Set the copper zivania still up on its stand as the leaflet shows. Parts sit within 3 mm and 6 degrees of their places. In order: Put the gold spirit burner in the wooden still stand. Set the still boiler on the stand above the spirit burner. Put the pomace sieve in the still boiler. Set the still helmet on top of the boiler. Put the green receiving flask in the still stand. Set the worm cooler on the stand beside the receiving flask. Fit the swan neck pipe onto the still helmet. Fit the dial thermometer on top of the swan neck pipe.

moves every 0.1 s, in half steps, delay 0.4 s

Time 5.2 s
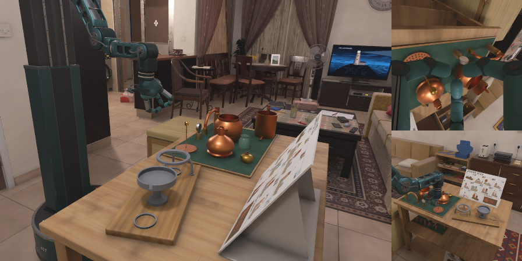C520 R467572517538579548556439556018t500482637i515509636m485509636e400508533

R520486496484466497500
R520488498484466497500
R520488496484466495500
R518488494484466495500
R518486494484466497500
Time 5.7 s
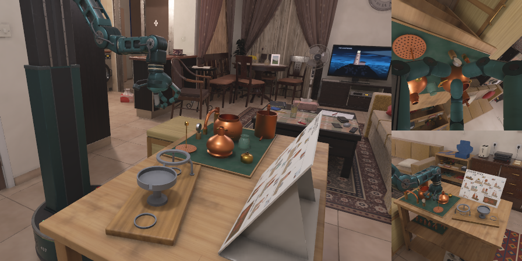C520 R472568517526586545532449580018t500482637i515509636m485509636e404506535

R520486494486464497500
R518488494486464497500
R518488494486466497500
R518486494484466497500
R517486492484464497500
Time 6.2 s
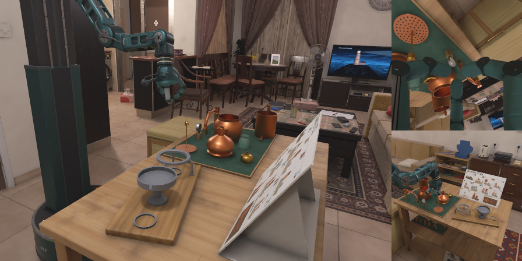C520 R477564516515592537503462592018t500482637i515509636m485509636e408505537

R517488492486464497500
R517488492486464497500
R516488495486464499500
R516488495486464499500
R518488494486466497500
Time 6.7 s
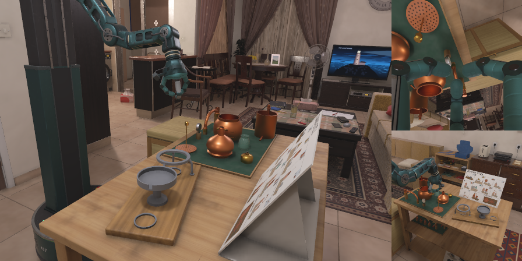C520 R481560515506596527471476592018t500482637i515509636m485509636e410503539

R518488494486466497500
R515486493486464497500
R515486493486464499500
R513490493488468499500
R512492495490474499500
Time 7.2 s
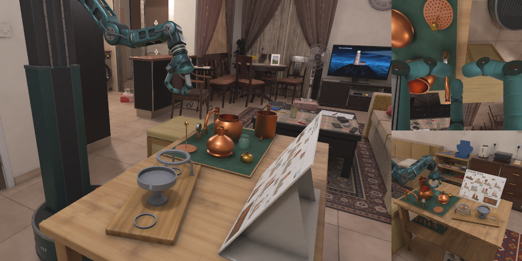C520 R487556513501599513439490578018t500482637i515509636m485509636e413502540

R508494495494480499500
R506496495496486498500
hold
hold
R498502498500500500500
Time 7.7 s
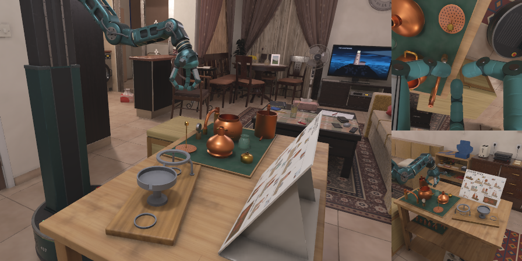C520 R490553512499600502420498559018t500482637i515509636m485509636e413502541

hold
hold
hold
hold
R499504494
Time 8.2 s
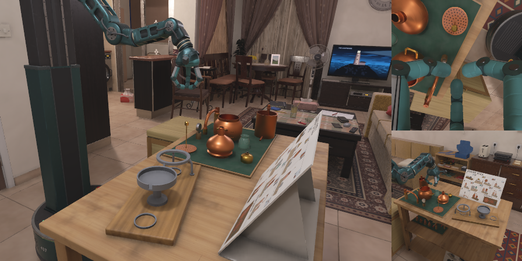C520 R491552512500600500416500554018t500482637i515509636m485509636e413502541

R497506494
hold
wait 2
B503500500
B511500500
B523500500
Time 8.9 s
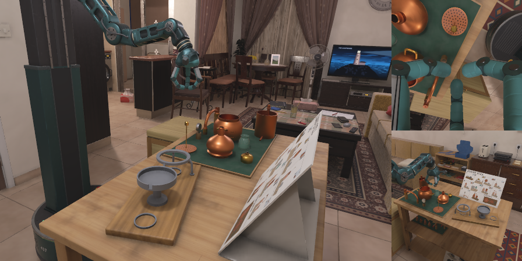C520 R491552511500600500416500554018t500482637i515509636m485509636e413502541

B535500499
B546500499
B555500499
B561500499
B564500499
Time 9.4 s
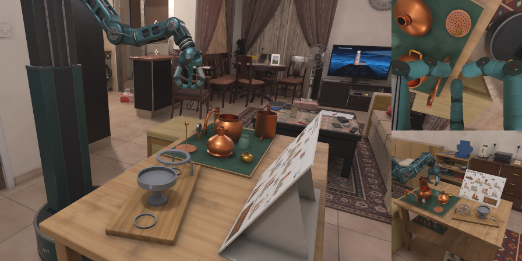C520 R495551509501600500416501554018t500482637i515509636m485509636e417502539

B566500500
B565500500
B560500499
B554500499
B545500499
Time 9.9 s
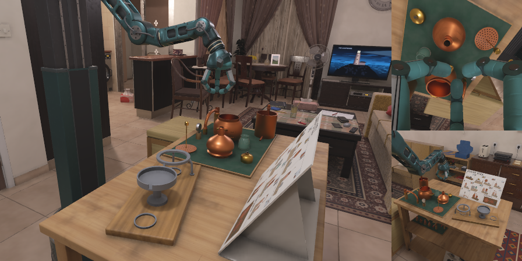C520 R529553493499600500416500554018t500482637i515509636m485509636e450502523

B535500499
B524500499
B512500500
hold
hold
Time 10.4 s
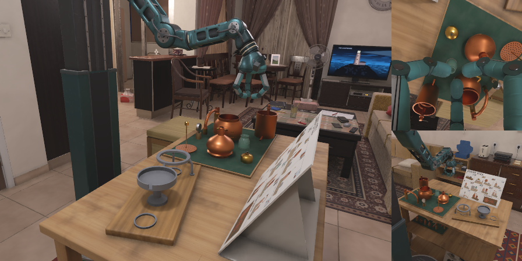C520 R551552477500600501416500555018t500482637i515509636m485509636e473502509

hold
hold
hold
hold
hold
